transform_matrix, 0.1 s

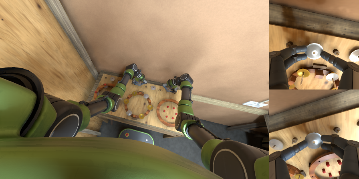R 593 -183 53, 0 0 -100, -18 -98 0, 31, tips 0 -24 129, 12 24 131, -12 24 130. L 596 93 39, 0 0 -100, 9 -100 0, 31, tips 0 24 129, 12 -25 130, -12 -24 130. Base. Camera 98 14 941, 43 11 -90, 24 -97 0
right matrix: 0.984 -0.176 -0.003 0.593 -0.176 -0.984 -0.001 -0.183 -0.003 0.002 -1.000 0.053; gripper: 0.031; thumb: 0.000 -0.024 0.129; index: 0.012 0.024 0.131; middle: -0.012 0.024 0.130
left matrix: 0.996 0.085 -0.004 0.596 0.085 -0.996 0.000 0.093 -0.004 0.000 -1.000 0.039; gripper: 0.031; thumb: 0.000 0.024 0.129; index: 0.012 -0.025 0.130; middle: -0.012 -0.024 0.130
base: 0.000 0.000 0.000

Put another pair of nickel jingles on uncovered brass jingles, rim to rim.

right matrix: 0.978 -0.210 -0.004 0.561 -0.210 -0.978 -0.001 -0.163 -0.004 0.002 -1.000 0.094; gripper: 0.016; thumb: 0.000 -0.021 0.128; index: 0.012 0.021 0.129; middle: -0.012 0.021 0.129
left matrix: 0.997 0.077 -0.005 0.588 0.077 -0.997 0.000 0.095 -0.005 0.000 -1.000 0.079; gripper: 0.029; thumb: 0.000 0.023 0.129; index: 0.012 -0.024 0.130; middle: -0.012 -0.022 0.130
